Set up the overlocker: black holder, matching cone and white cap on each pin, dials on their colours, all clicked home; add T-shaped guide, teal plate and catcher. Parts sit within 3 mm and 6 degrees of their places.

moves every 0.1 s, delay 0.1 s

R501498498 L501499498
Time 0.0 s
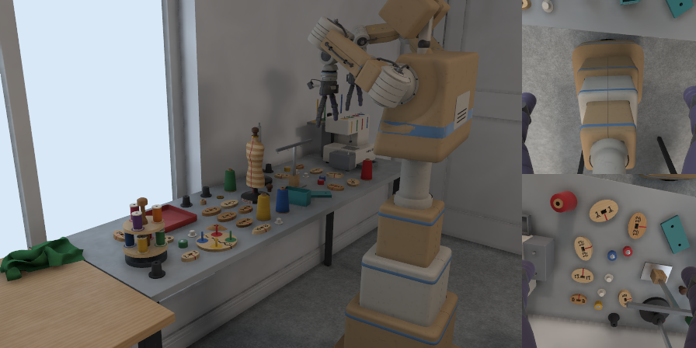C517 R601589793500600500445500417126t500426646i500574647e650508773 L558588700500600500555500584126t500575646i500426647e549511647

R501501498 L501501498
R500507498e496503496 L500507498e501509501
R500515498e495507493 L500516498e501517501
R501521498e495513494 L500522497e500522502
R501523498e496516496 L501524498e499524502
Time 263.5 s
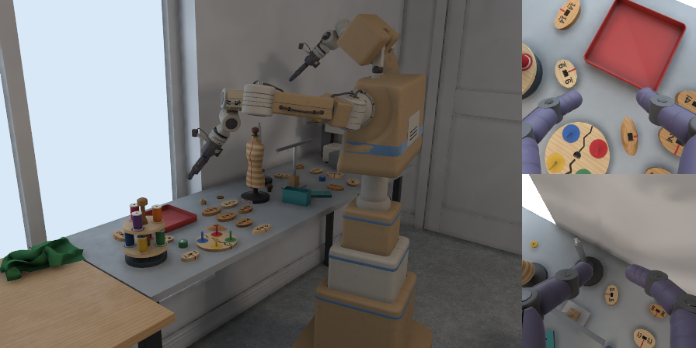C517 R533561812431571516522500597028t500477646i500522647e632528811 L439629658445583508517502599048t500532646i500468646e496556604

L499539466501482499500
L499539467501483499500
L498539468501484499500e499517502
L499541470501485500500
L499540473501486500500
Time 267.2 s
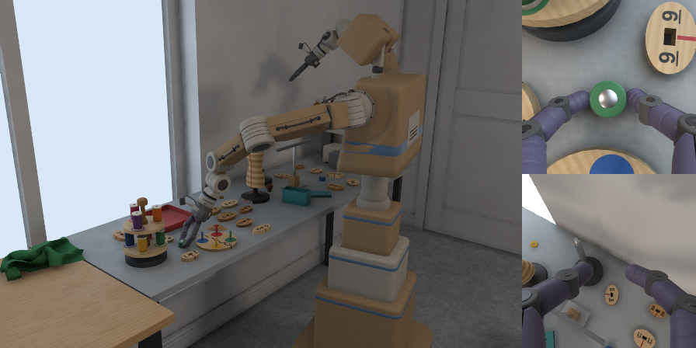C517 R533561812431571516522500597028t500477646i500522647e632528811 L432677629450585482466500594030t500523646i500476647e495581610

Lt500478491i500531485
L501491500501501500500i500529486
L502479500501502500500t500478491i500530487
L502467502500504500500i500529487
L503457506500508500500
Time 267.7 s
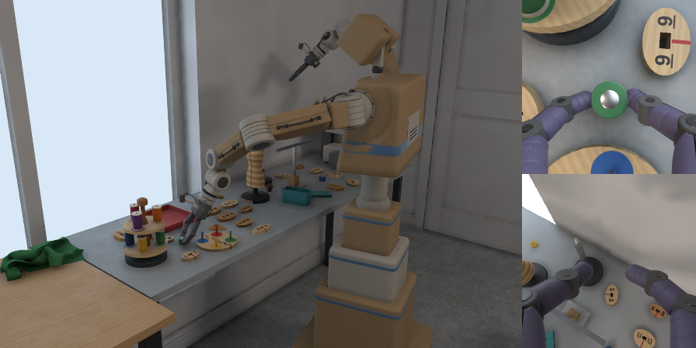C517 R533561812431571516522500597028t500477646i500522647e632528811 L432673629450585483468500595025t500521645i500480646e495578607

L506453513500511500500
L508453519500513500500
L509455524500514500500
L510457530500515500500
L511460534499516499500
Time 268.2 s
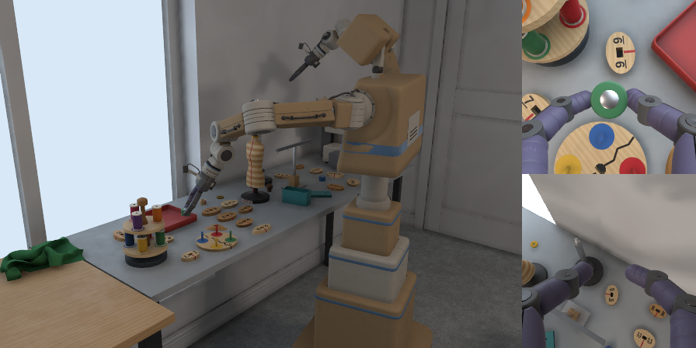C517 R533561812431571516523500597028t500477646i500522647e632528811 L435650637447585494488499599025t500521645i500479646e497565599

L512464536499516499500
L514466539500516500500e498482512
L514468540500517500500e498482514
L514471540500517500500e498485515
L514473541500517500500e498486517
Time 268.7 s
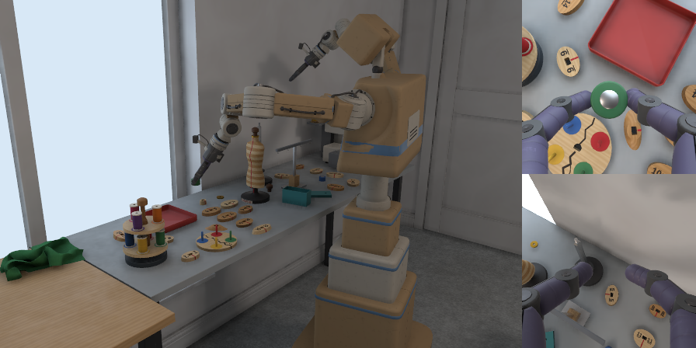C517 R533561812431571516523500597028t500477646i500522647e632528811 L441632656447585509516500599025t500521645i500479646e497555603

L514474543500517500500e498487519
L514474543500517500500e498488521
L515475544501518499500e499487523
L515477543501517499500
L515477543500516500500
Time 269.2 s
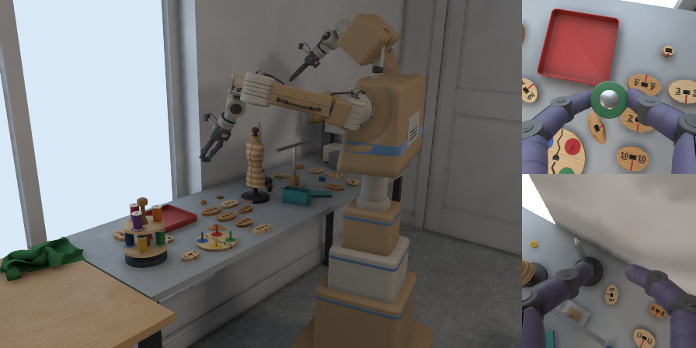C517 R533561813431571516523500597028t500477646i500522647e632528811 L449617683454585526550500587025t500521645i500479646e496547613

L515476544500516500500
L514477543501515500500
L514477544501515500500
L514478543500514500500
L515478543500513500500
